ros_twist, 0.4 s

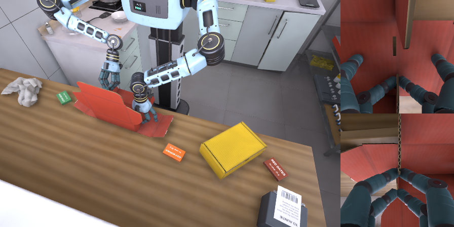R 403 -113 87, 63 0 -78, 0 100 0, 0, tips 19 -4 130, 19 10 130, -19 6 130, -19 -6 130. L 470 112 17, 7 1 -100, 1 100 1, 102, tips 20 59 132, 19 -60 131, -19 -6 127, -19 7 127. Base. Camera 911 418 730, -58 -22 -79, -37 93 1

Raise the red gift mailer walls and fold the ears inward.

right_twist: {linear: {x: 0.093, y: 0.002, z: -0.055}, angular: {x: 0.00, y: -0.08, z: 0.00}}
right_gripper: {position: 0.000}
right_thumb: {thumb_x: 0.000, thumb_y: 0.002, thumb_z: -0.001}
right_index: {index_x: 0.000, index_y: -0.004, index_z: -0.001}
right_middle: {middle_x: 0.000, middle_y: -0.003, middle_z: -0.002}
right_ring: {ring_x: 0.000, ring_y: 0.004, ring_z: -0.001}
left_twist: {linear: {x: -0.001, y: 0.000, z: 0.001}, angular: {x: 0.00, y: 0.00, z: 0.00}}
left_gripper: {position: 0.087}
left_thumb: {thumb_x: 0.000, thumb_y: 0.000, thumb_z: 0.000}
left_index: {index_x: 0.000, index_y: 0.000, index_z: 0.000}
left_middle: {middle_x: 0.000, middle_y: 0.000, middle_z: 0.000}
left_ring: {ring_x: 0.000, ring_y: 0.000, ring_z: 0.000}
cmd_vel: {linear: {x: 0.000, y: 0.000}, angular: {z: 0.000}}
